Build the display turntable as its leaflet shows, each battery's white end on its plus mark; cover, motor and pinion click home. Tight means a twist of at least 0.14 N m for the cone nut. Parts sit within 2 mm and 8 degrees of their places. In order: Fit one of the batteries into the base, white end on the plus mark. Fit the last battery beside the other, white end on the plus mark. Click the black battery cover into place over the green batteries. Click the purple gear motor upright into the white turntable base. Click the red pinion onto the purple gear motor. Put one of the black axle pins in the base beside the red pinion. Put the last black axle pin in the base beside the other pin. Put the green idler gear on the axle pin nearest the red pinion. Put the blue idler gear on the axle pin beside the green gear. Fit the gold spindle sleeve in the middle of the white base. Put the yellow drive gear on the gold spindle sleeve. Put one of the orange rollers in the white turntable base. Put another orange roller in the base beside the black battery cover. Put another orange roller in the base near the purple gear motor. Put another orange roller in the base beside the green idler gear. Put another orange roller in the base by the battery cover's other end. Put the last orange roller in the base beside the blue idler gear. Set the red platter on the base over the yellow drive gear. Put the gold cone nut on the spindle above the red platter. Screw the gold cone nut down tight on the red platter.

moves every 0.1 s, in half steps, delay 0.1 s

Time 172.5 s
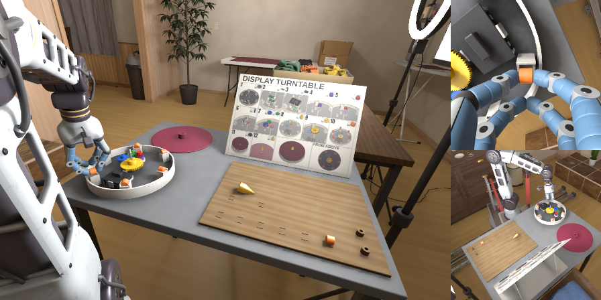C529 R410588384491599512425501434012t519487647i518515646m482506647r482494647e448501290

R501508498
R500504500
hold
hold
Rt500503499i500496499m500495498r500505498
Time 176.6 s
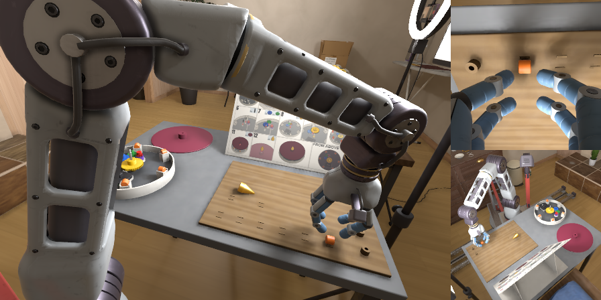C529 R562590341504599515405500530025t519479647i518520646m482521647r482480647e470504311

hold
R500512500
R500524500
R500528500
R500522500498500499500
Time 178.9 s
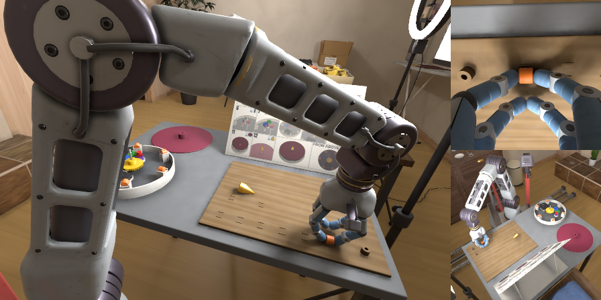C529 R562596341505599514405501530015t518485647i518516646m482507647r482494647e471504312

R495490502t500506498
R487470505m500493497
R465454516
R434450529
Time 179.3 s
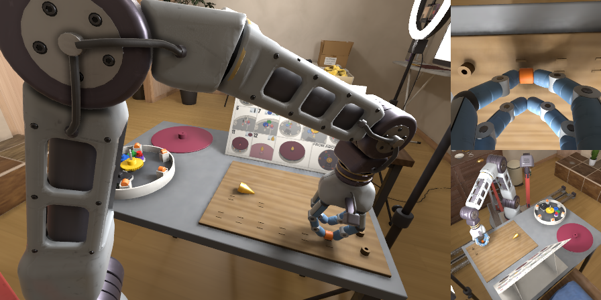C529 R561593341505599514405501530012t518487646i518515646m482507646r482495646e469504312

R407452541
R396460548
R390470550
R389476549501502503500
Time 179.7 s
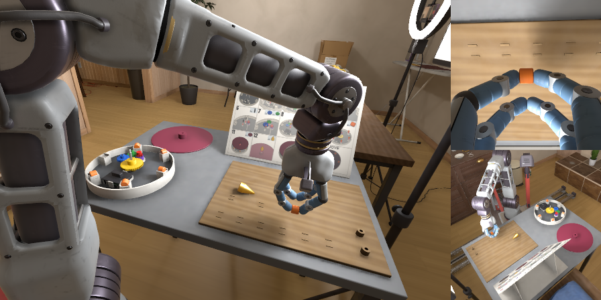C529 R541582350506599514405501530012t518487646i518515646m482507646r482495646e453501309

R389478549
R390482550
R388486551
R388488551
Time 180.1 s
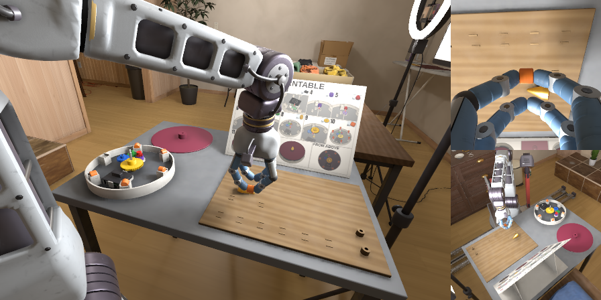C529 R517578361505599514405501531012t518487646i518515646m482507646r482495646e437500302

R388488551
R387488553
R387490553502502501500
R389492553
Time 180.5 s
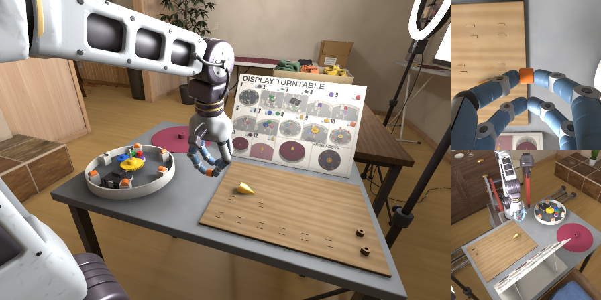C529 R496576371505599514405501531012t518487646i518515646m482507646r482495646e430502291

R387494553
R387496553
R387496553
R387498553
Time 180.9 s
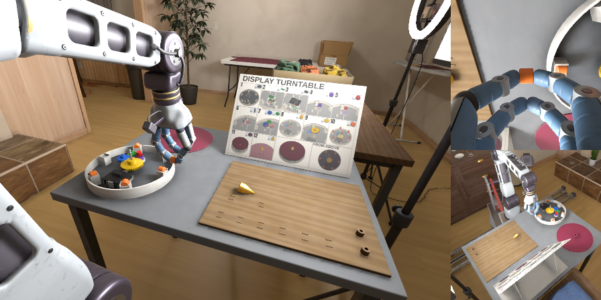C529 R469574383506599514405501532012t518487646i518515646m482507646r482495646e435502284

R386500555
R386500555
R386502555501502503500
R386504555
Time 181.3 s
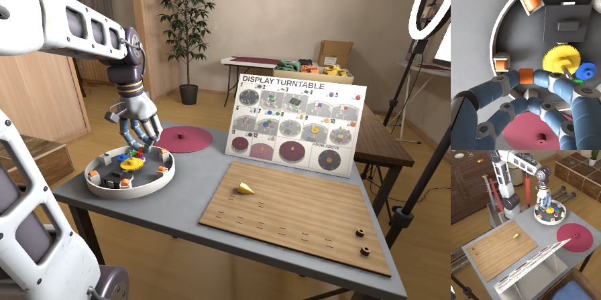C529 R445574394506599514405502532012t518487646i518515646m482507646r482495646e443501290

R386508555
R386512555
R394522551
R410536545
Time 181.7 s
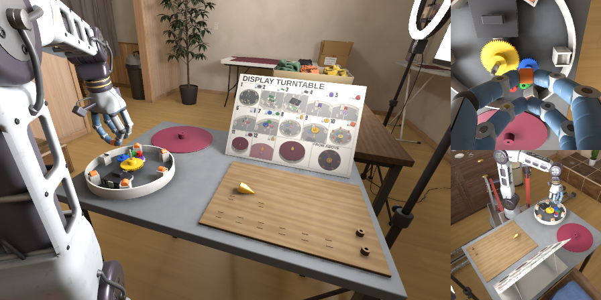C529 R421576405506599514406501533012t518487646i518515646m482507646r482495646e443500304

R437546532
R470548516
R494536504
hold
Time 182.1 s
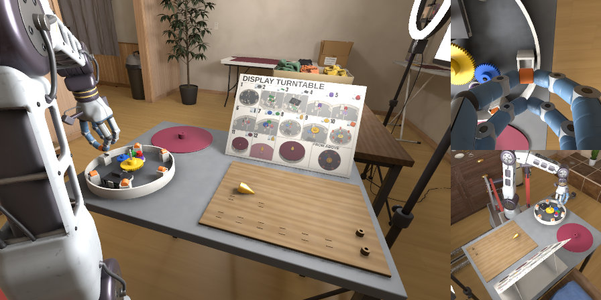C529 R410585410506599514406501533012t518487646i518515646m482507646r482495646e439501315

hold
R499500502
hold
R500502500
R501506498500502500500
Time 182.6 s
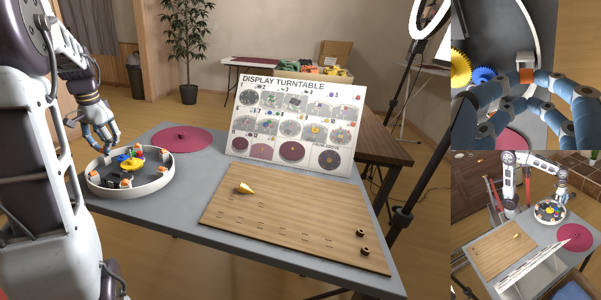C529 R410586411505599514406501533012t518487646i518515646m482507646r482495646e439501315

R501508498
R500508500
R500510500
R500510500
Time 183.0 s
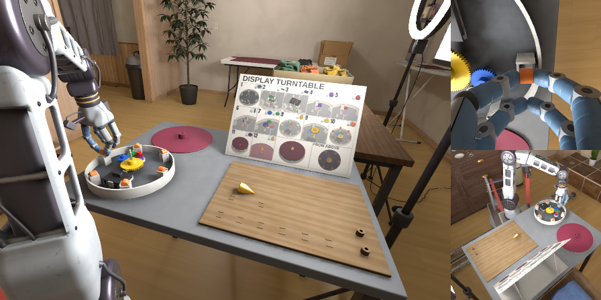C529 R410588410506599514406500534012t518487646i518515646m482507646r482495646e439501315

R500510500
R500508500
R500506500
hold
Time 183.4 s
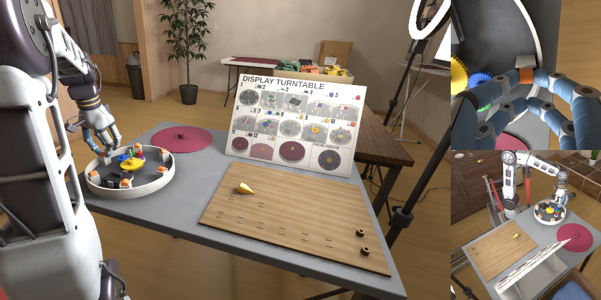C529 R410590410506599514406501534012t518487646i518515646m482507646r482495646e439501316

R500502500
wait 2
R500500500t500503499i500496499m500496498r500504498
Rt500501500i500499500m500499500r500501500
R500498500t500499500i500501500m500501500r500499500
hold
R500500500t500499500i500501500m500501500r500499500
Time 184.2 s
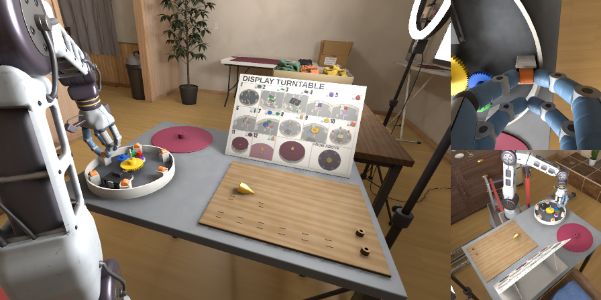C529 R410589410506599514406501534014t518486647i518516647m482508647r482494647e439501316

R502498501t500499500i500501500m500501500r500499500
R505480504500502500500t500495500i500505500m500505500r500495500
R511460511499506502500t500492500i500508500m500512500r500488500
R535456536499516502500t500489500i500511500m500515500r500483500
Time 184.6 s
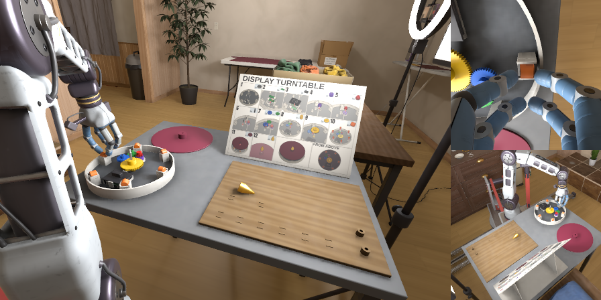C529 R411587411506599514406500535020t518483647i518519647m482511647r482492647e439501316

R563462563498526504500t500488500i500512500m500515500r500482500
R580476579497534503500t500491500i500510500m500512500r500486500
R586484586497536503500t500495500i500506500
R585494587497536501500t500499500i500502500
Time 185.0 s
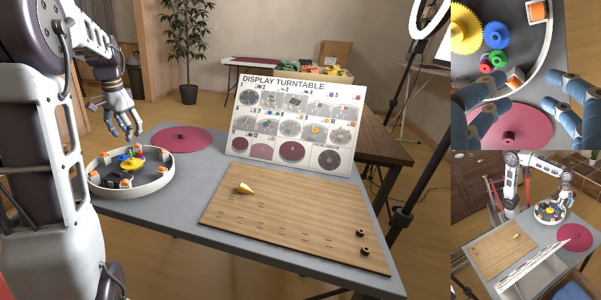C529 R424580424505599511415499553045t518470647i518531647m482527647r482473647e439502323

R586498586499538502500i500499500r500498500
R586504586499538502500i500498500
R588508586497538501500
R586516586497536501500i500498500
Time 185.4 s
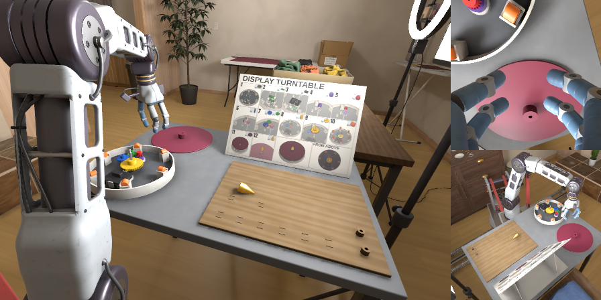C529 R443580443506600507433499574046t518470647i518531647m482530647r482470647e441506341

R582522584500536500500
R576530577500534500500
R567538567498528499500
R545540547500518500500
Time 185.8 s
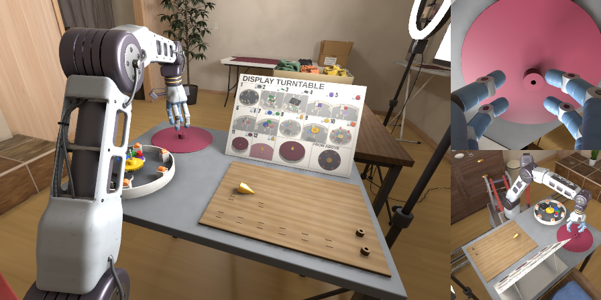C529 R460585460506600504454500589044t518470647i518530647m482530647r482470647e447516360

R522534524501510498500
R508518508501504498500
R501508503
hold
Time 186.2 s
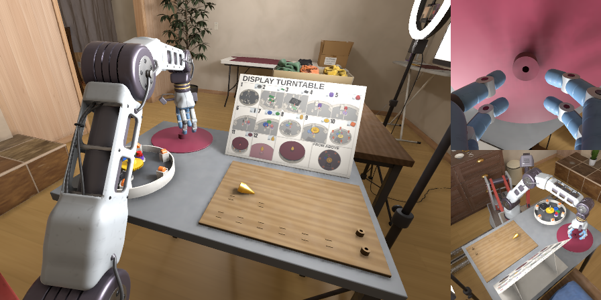C529 R465591464507600503460500592044t518470647i518530647m482530647r482470647e450521368

R500500500
R500502500
R498512499
R494522498
R494526498
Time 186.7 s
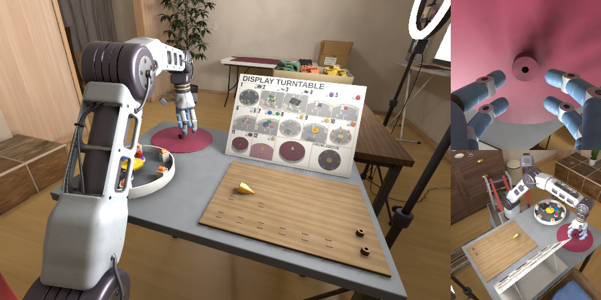C529 R465592464507600503460500592044t518470647i518530647m482530647r482470647e450521368

R498524499
hold
R500504500
hold
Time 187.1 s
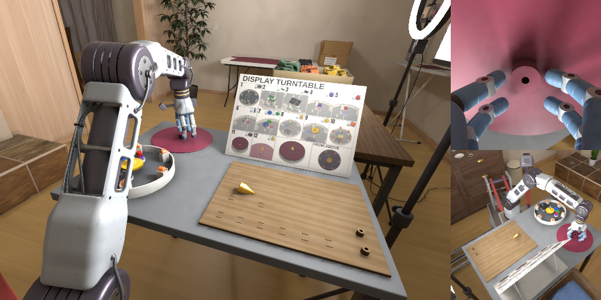C529 R464597464507600503460500592044t518470647i518530647m482530647r482470647e449521368

hold
Rt500502500i500498500m500498500r500502500
Rt500506500i500495500m500495500r500505500
Rt500509500i500491500m500491500r500509500
Rt500511500i500489500m500489500r500511500
Rt500502499i500497499m500497499r500503499
Rt500507497i500490497m500491497r500509497
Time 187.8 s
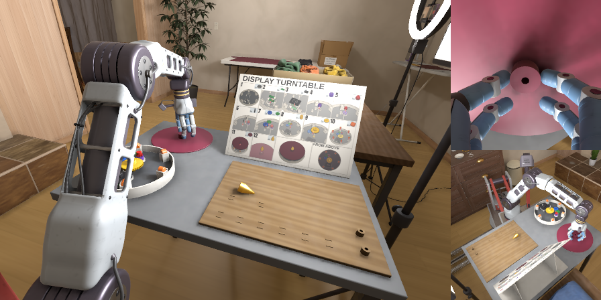C529 R464597464507600503460500592032t518476647i518524647m482524647r482476647e449521368

Rt500514494i500481492m500484493r500516493
Rt500519493i500475490m500478491r500522491
R500496500m500484493r500516493
R499476497t500520493i500473489m500489496r500511496
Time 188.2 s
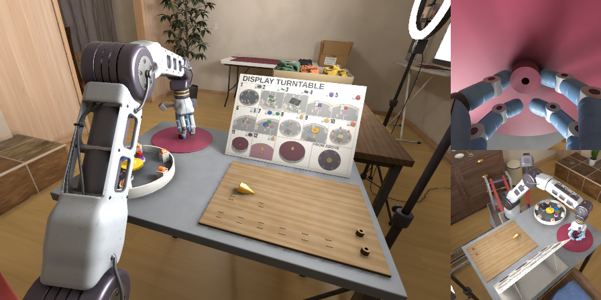C529 R464597464507600503460500592028t519478646i518522646m482508641r482493641e449521368

R498454490
R490438476
R484430461i500472489
R478434448
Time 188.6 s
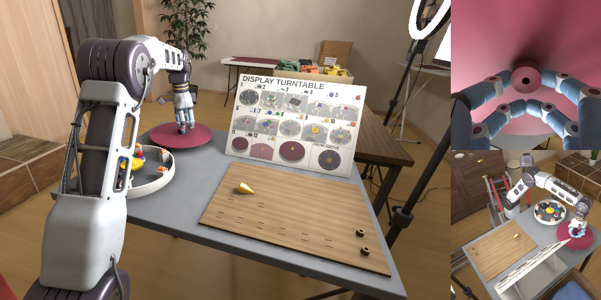C529 R463589462508600503460500592027t519479646i518522646m482506641r482494641e449519365

R476444438
R472456432
R469462429
R468468426
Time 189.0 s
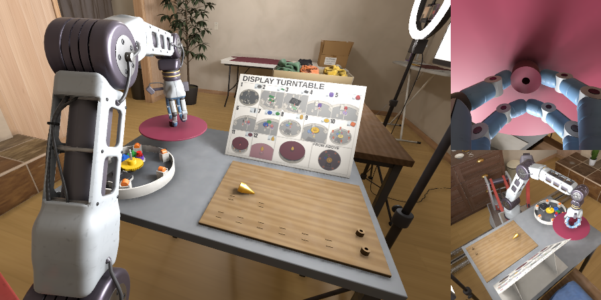C529 R458577449508600504460500592027t519479646i518522646m482506641r482494641e446511352

R469472424
R469478424499498502500
R469482424
R470484422
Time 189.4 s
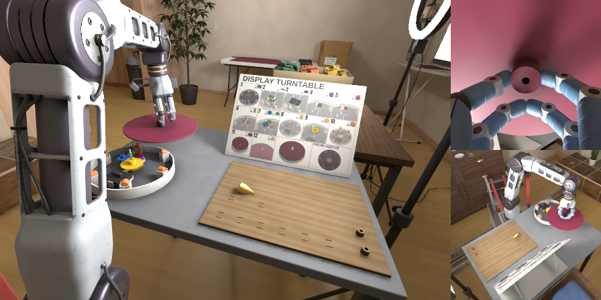C529 R451571433507600504459500591027t519479646i518522646m482506641r482494641e444505336

R468488422498500499500
R468492422
R466498421
R468504422
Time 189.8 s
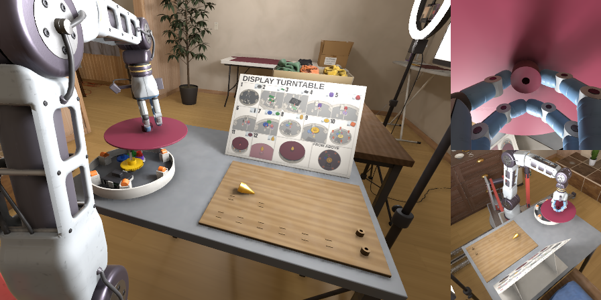C529 R445569419508600504459500591027t519479646i518522646m482506641r482494641e442501319

R470512427
R478520443
R484524465
R492518484
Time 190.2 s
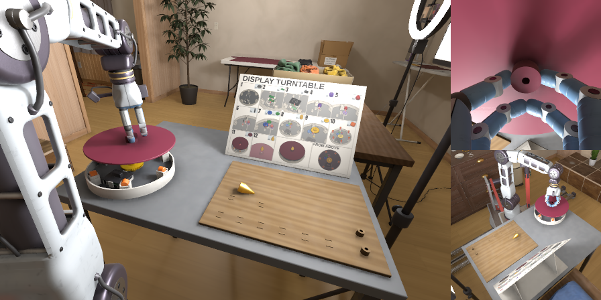C529 R438572402508600504459500591027t519479646i518522646m482506641r482494641e443500305

hold
hold
hold
R500500500
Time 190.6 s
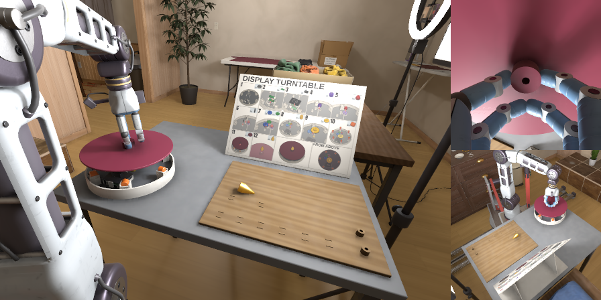C529 R437574399508600503459500591027t519479646i518522646m482506641r482494641e443500304

R500504500
R500508500
R500508500
R500508500
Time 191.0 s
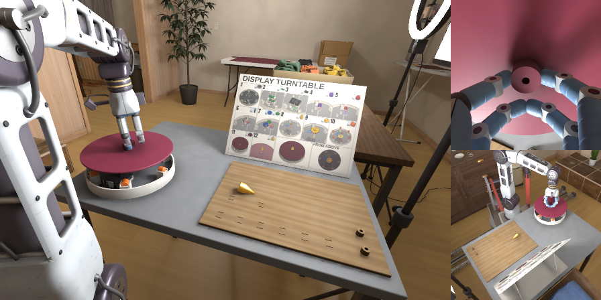C529 R437576399508600503459500591027t519479646i518522646m482506641r482494641e443500304

R500508500
R500510500
R500508500
R500506500
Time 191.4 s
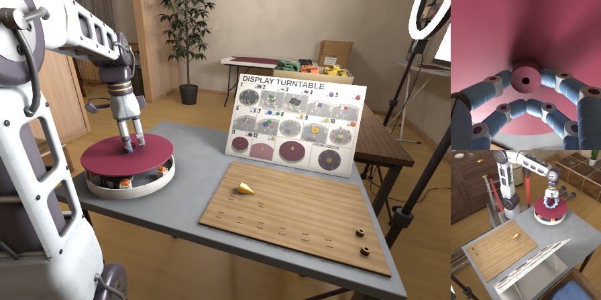C529 R437578399508600503459500591027t519479646i518522646m482506641r482494641e443500304

R500502500501500498500
hold
hold
R500512500
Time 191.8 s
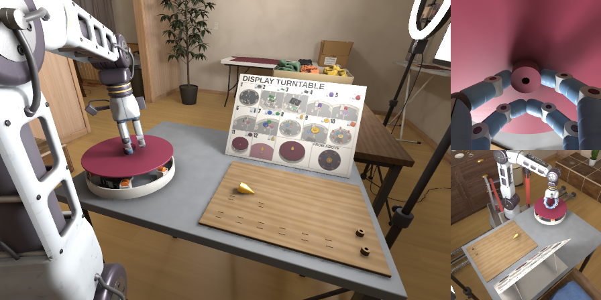C529 R437579399509600503459501591027t519479646i518522646m482506641r482494641e443500304

R500524500
R500526500
R500520500
hold
